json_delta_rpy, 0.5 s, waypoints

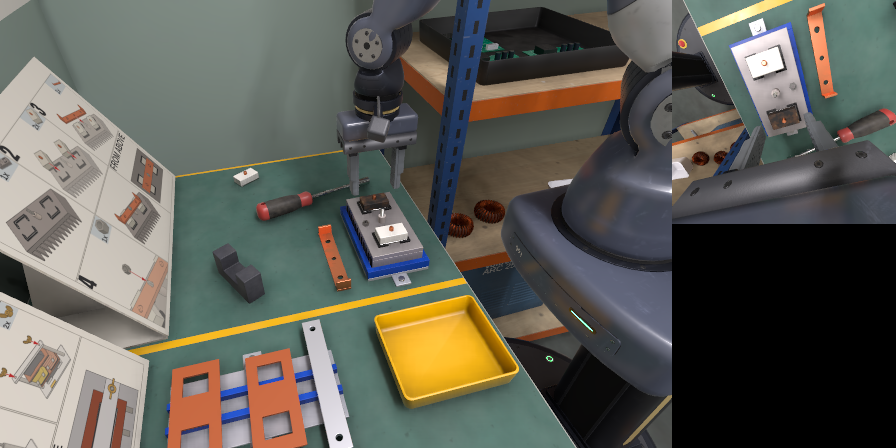R 305 -234 88, 0 1 -100, 100 -5 0, 58. Base. Camera 510 293 471, -19 -74 -64, -96 28 -3

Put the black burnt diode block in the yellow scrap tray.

{"arm": {"position": {"x": 0.0, "y": -0.3, "z": -29.1}, "rotation": {"roll": -0.1, "pitch": 0.0, "yaw": 0.5}}, "base": {"forward": 0.1, "left": -0.2, "turn_left": 0.0}}
